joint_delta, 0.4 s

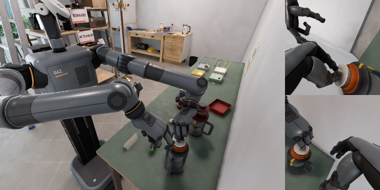R joints 88 45 -71 74 -104 62 -135, 668 5 296, -1 13 -99, 99 15 1, 76, tips 17 1 124, 28 92 125, 6 93 124, -13 40 67. L joints 99 4 131 38 -54 -92 -128, 716 127 214, 33 -32 -89, 16 95 -28, 0, tips 16 -35 123, 24 -53 125, 6 -44 66, -13 -42 58. Torso joints 728. Camera 821 -255 686, -53 64 -56, 77 64 0

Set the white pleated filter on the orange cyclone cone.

R500499500499500500499501t500500500i500500500m500500500r500500500 L484502497487505507497500t502494499i500505498m500500500r500500500
